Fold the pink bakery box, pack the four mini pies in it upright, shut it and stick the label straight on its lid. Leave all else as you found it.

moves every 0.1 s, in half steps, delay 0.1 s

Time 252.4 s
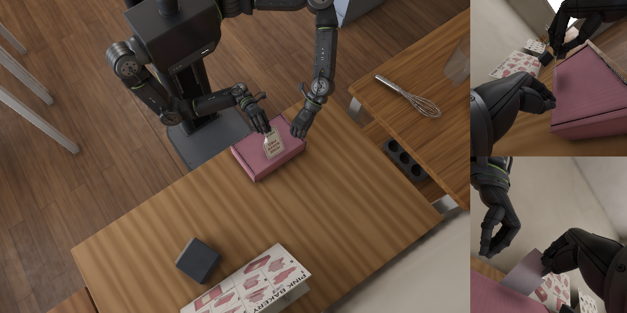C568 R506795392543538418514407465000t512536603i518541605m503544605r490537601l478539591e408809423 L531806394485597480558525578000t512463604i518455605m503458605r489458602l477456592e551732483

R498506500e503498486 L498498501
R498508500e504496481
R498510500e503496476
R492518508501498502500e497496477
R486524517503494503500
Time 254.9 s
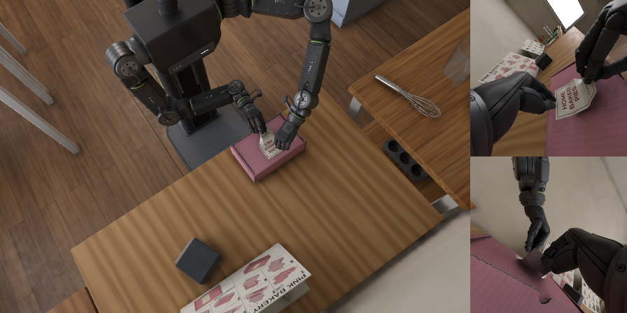C568 R502808398538553424522415451000t512537603i518541605m504545605r491533600l478539591e406810424 L514810382485597481558524578000t512463604i518455605m503458605r489458602l477456592e548732468

hold
hold
hold
L491508496
L485516493
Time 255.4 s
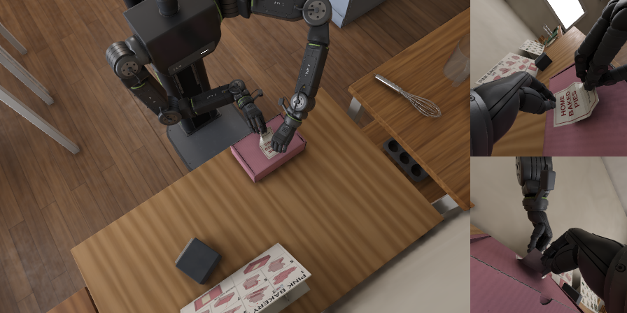C568 R502808398537553424522415451000t512536603i518541605m504545605r491534600l478539591e406810424 L513810381485597480558525578000t512463604i518455605m503458605r489458602l477456592e548733467

L485516493
L491510496
L494510501
L498514501
L498518501
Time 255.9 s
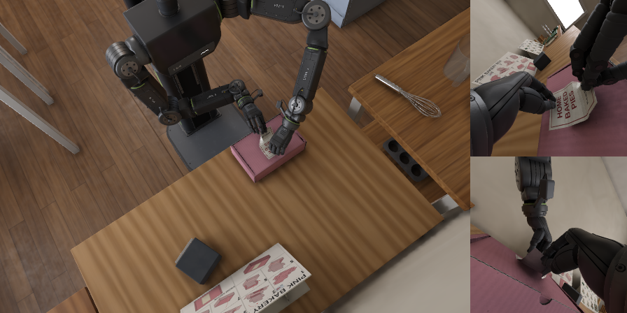C568 R502808398537553424522415451000t512536603i518541605m504545605r491534600l478539591e406810424 L512814380485597480558525578000t512463604i518455605m503458605r489458602l477456592e547735465

L498520500
L498516501t501489496i499506497m501503498
R498500500t506528483m500486490r500499500 Lt504475487i499515493m501508496
Lt506464475i498522488m501512493
Lt507465474i497522488
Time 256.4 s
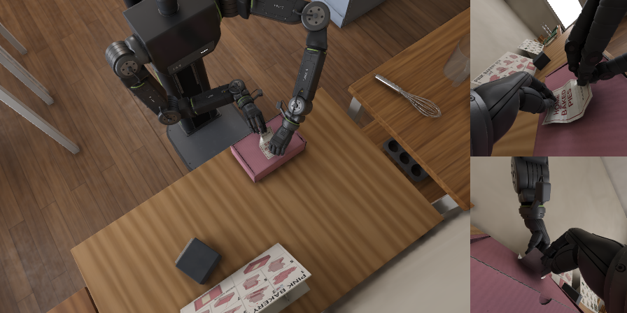C568 R502808398537553424521415451000t513536603i518542605m505544605r491534600l478539591e406810424 L511815380485597480558525577000t513453601i520457604m504459603r489458602l477456592e547737465

Lt506472478i496518490
Lt506477481
Rt503515494i498485493m499492496
Rt501500500i500499500m500499500
Rt500499500i500501500m500501500r500501500l500501500
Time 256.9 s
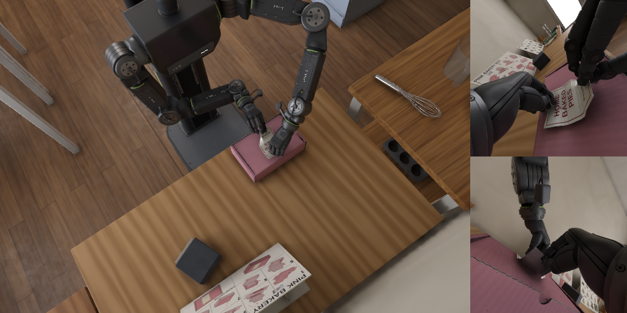C568 R502808398537553424521415451000t512536603i518543606m504545605r491534600l478539591e406810424 L511815380485597480558525577000t512448598i518461603m504460602r489458602l477456592e547737465

Rt500498500i500501500m501501500r500502500l500502500
Rt500498500i500504500m501502499r500503500l500503500 Lt505480485i498514493m501508497
Rt500497500i500503500m501503500r499504500l499503500 Lt503487491i499509494m500506498
Rt500489501i500513500m500509500r498515503l499513501 Lt502495498i500505497m500503500
Rt500482501i500518498m499511500r497525503l499517501 L500508502t502503503i501500498m500499502
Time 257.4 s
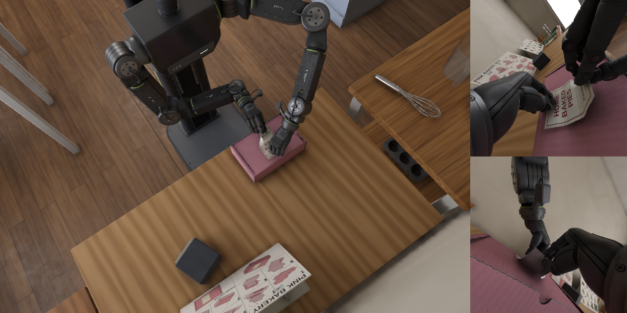C568 R502808398537553424522415451001t512534602i518547607m505550605r490536599l477544592e406810424 L511815380485597480558525577000t511448598i517460602m503463601r489458602l477456592e547737465

Rt501478502i500515498r499529503 Lt501512506i502496500m500496503
Rt500486502i500507499r501518501 Lt500512506i501495500
Rt500498500i500500501m499502500r501504500l500504499 Lt499511505
Rt500504500i500498500r500497500 Li501497501
Rt500504500l500502500 Lt498511504
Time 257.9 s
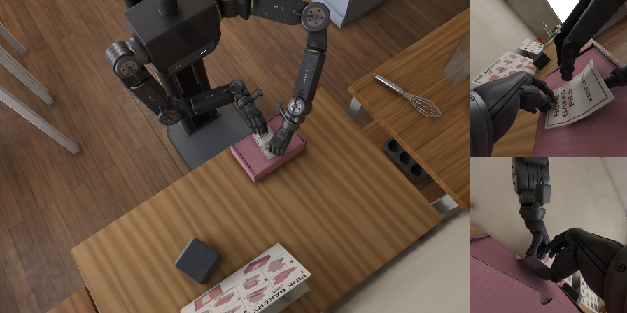C568 R502808398537553424522415451029t513518604i518560606m504559605r489561602l477560591e406810424 L512815380485597480558525577000t512450601i520457602m503463601r489458602l477456592e547737465

Ri500499500 Li501498501
Li501498501
Lt497511503
Li501498501
hold
